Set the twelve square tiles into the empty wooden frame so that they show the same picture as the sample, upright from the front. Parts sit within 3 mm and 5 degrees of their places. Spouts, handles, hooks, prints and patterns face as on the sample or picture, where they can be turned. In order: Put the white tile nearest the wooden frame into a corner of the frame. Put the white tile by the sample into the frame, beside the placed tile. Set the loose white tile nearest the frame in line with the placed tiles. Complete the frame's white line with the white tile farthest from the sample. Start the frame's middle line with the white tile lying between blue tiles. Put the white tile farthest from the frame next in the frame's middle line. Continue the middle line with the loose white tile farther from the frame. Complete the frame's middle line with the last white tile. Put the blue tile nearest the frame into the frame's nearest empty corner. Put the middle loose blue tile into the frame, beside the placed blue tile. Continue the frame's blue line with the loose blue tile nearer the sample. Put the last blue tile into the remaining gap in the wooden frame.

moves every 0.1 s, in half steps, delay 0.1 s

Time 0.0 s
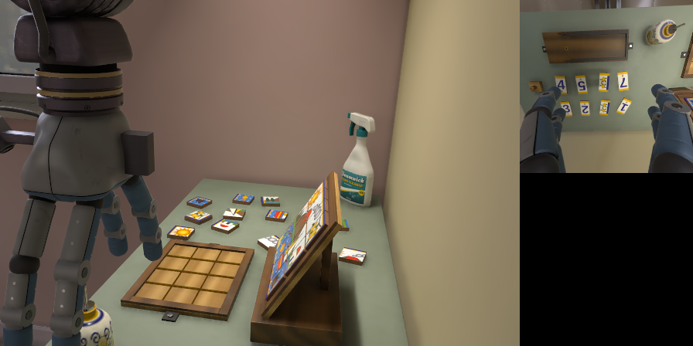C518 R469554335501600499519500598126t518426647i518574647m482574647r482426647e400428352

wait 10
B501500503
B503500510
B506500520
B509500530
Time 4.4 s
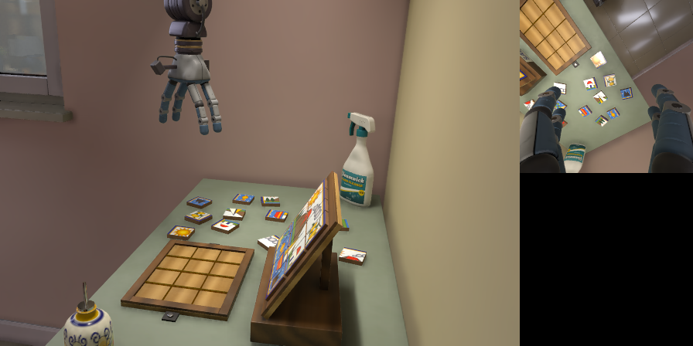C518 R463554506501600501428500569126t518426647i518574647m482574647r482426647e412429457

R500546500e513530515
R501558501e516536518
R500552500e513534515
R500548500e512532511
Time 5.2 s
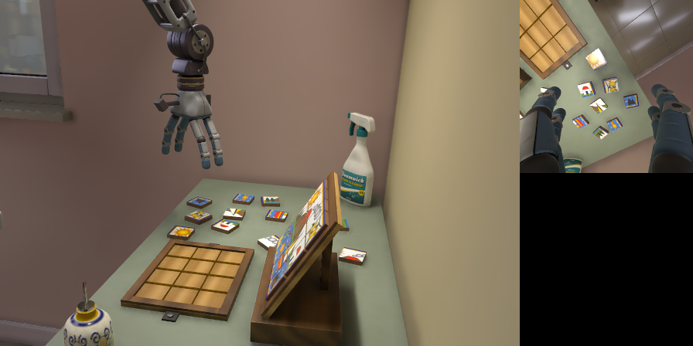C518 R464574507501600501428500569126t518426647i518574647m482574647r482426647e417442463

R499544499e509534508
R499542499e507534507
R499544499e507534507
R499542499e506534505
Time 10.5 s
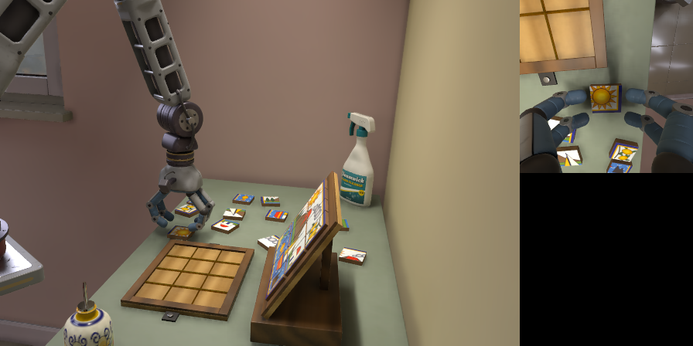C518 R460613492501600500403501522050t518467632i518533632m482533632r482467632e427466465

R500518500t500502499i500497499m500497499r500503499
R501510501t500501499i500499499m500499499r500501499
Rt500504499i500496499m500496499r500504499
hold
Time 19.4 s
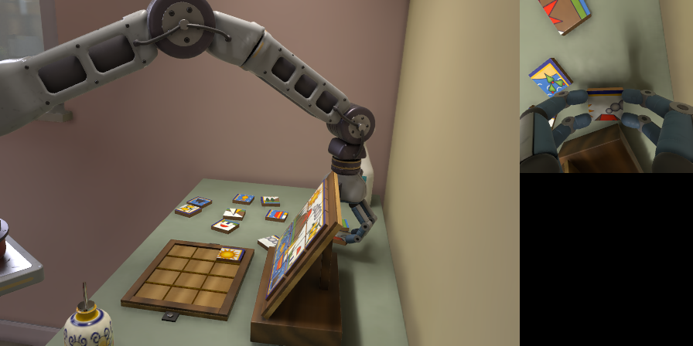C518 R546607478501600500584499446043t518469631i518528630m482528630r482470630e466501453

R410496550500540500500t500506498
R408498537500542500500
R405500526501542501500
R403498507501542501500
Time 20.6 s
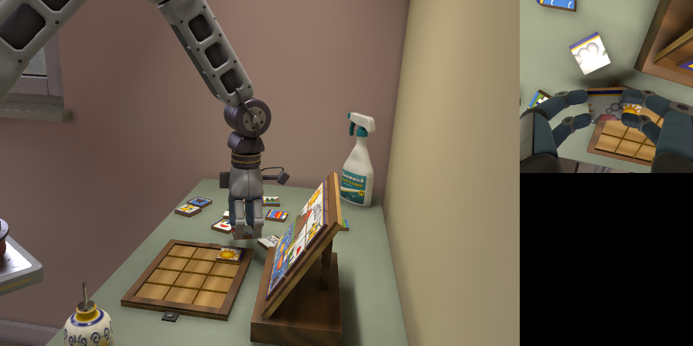C518 R496606471502600500514500401042t518469631i518528630m482528630r482470630e441469450

R470510412499538501500
R479512426500532500500
R486512448500522500500
R493510472500512500500
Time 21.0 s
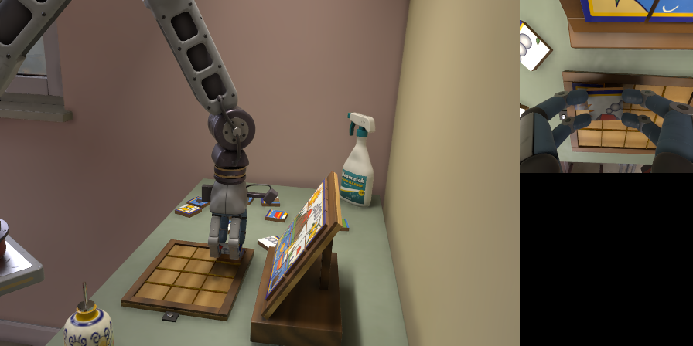C518 R489608454501600500488500401042t518469631i518528630m482528630r482470630e440466441

R497506489
hold
hold
hold
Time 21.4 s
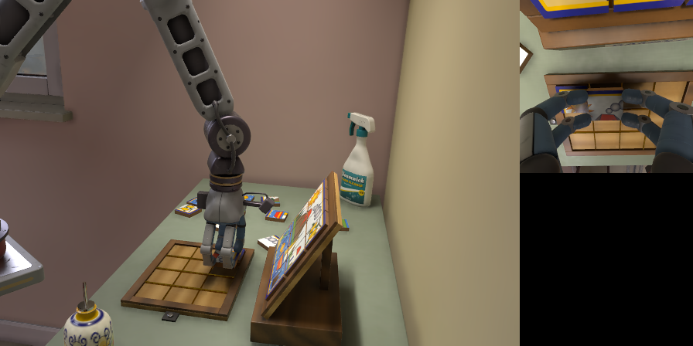C518 R488609450501600500482500402042t518469631i518528630m482528630r482470630e440466439

R501506501
R501514501
R500518500
R500514500
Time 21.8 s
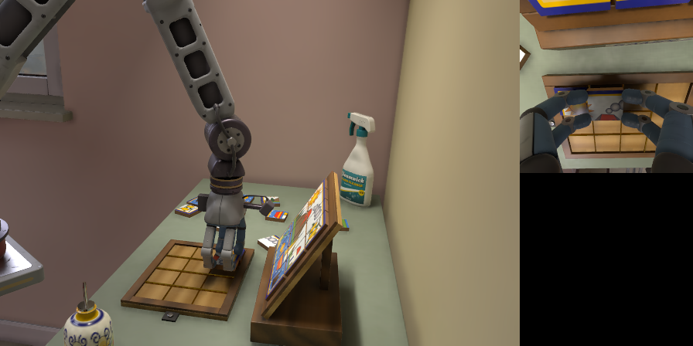C518 R489611450501600500483500402042t518469631i518528630m482528630r482470630e441467439

R500512500
R500510500t500505498i500492497m500492497r500509497
Rt500502499i500497499m500497499r500503499
R500502500t500500501i500501500m500501500r500499500
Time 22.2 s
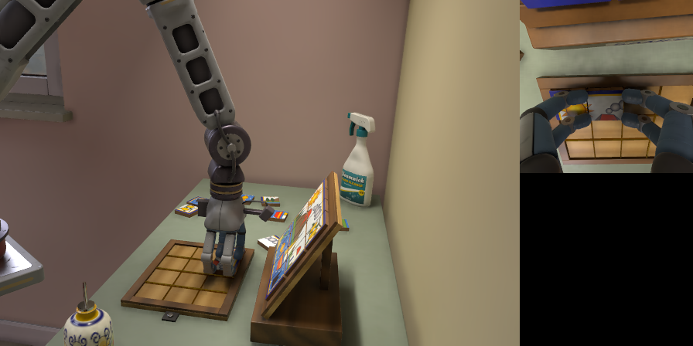C518 R489614450501600500483500402043t518469631i518528630m482528630r482471630e443468440

Rt500499501
R500498500
R500492500
R500486500t500498503i500501500m500501500r500499500
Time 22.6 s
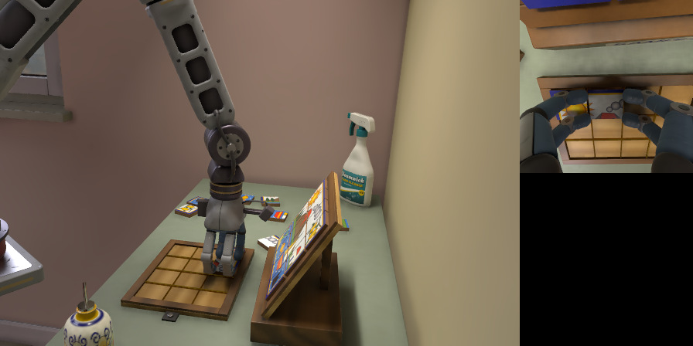C518 R489613450501600500483500402044t518469632i518529630m482529630r482470630e443468439

R498478511499496501500t500499501i500504502m500504502r500497502
R494474524499490501500
R492474550500478500500
R492478570500468500500t500500499i500502500
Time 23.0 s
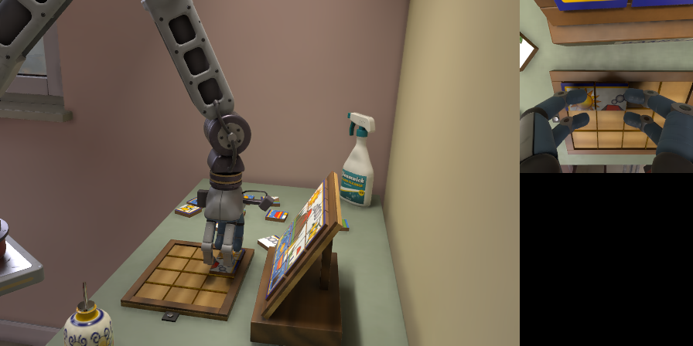C518 R488609453501600500487500401048t518468633i518532632m482532632r482467632e440466440

R501486583500462500500
R512490583500460500500
R529496580500460500500t500499500
R543500571500462500500
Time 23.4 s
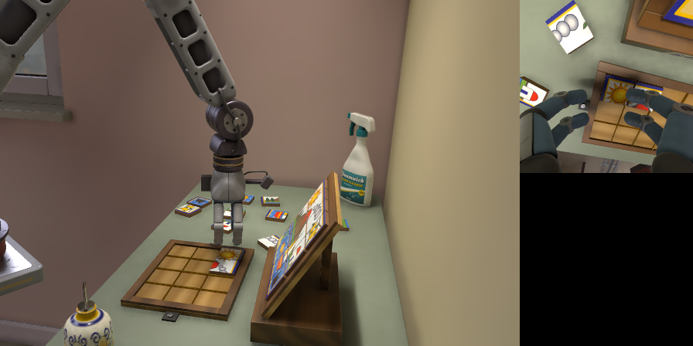C518 R489606470501600499514499401050t518468632i518533632m482533632r482467632e437466448

R561504558501462501500
R572508543501462501500
R579512530501462499500
R578514519501464499500
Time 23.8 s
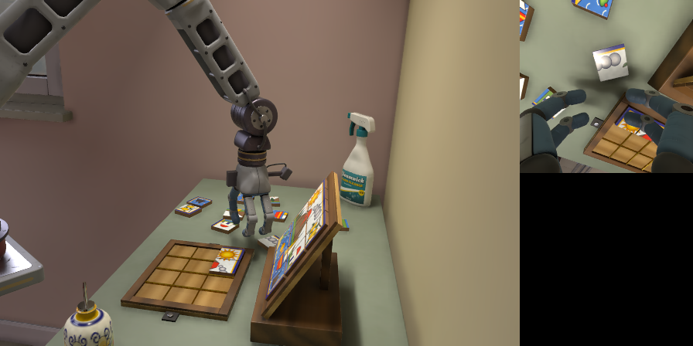C518 R501607481500600499540499408051t518467632i518533632m482533632r482467632e443473454

R563516509501472499500
R540516504500482500500
R518510501
hold
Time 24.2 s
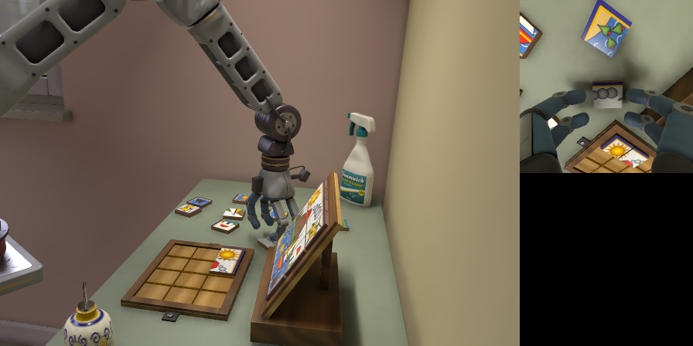C518 R512610483501600499555499417051t518467632i518533632m482533632r482467632e450480456

hold
hold
R500512500501500499500
R501524499
R501530499
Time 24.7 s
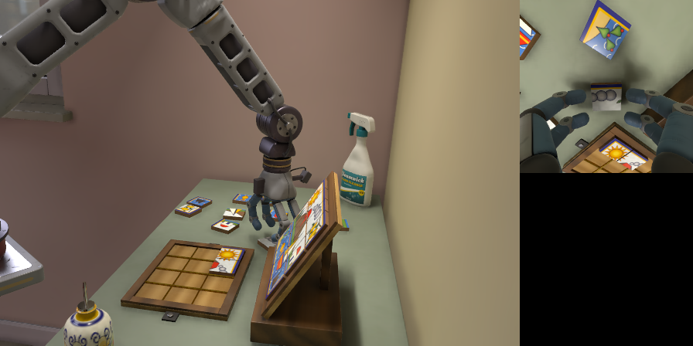C518 R513611482501600500555499417051t518467632i518533632m482533632r482467632e451481456

R500526500t500502498i500498498m500499498r500501498
R500518500t500503499i500496499m500497499r500503499
R500510500t500501499i500499499m500499499r500501499
Rt500501500i500498499m500498499r500502499
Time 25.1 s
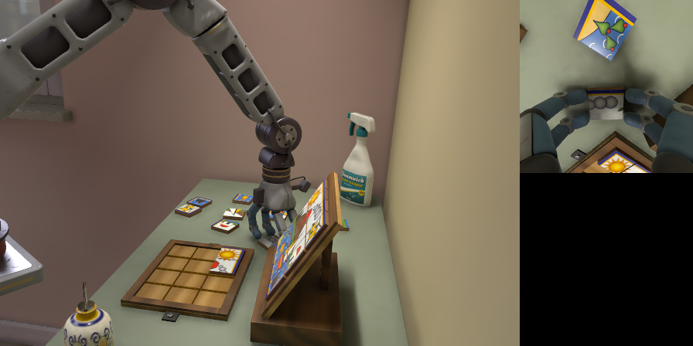C518 R513616482501600500555499417047t518468631i518532631m482532631r482468631e453484457

Rt500499500i500501500m500501500r500500499
Ri500498500m500498500
Rt500503499i500495500m500495500r500503500
Rt500504500r500505500
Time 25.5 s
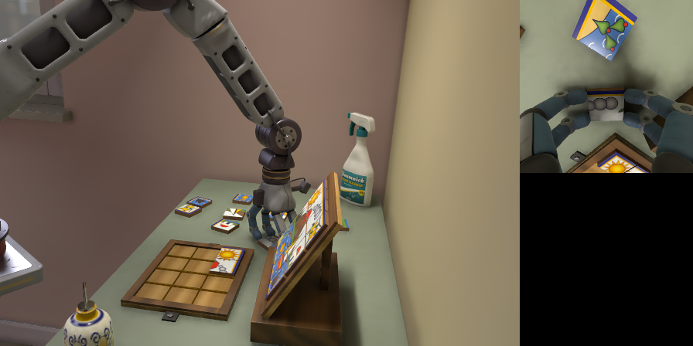C518 R513616482501600500555499417046t518468631i518530631m482530631r482469630e453484457

Ri500496500m500499500r500501500
Rt500501500i500497499m500496499r500503499
R500502500t500502499i500494498m500494498r500505498
hold
R500494500
R497484500i500495498
R487472499500504500500r500506498
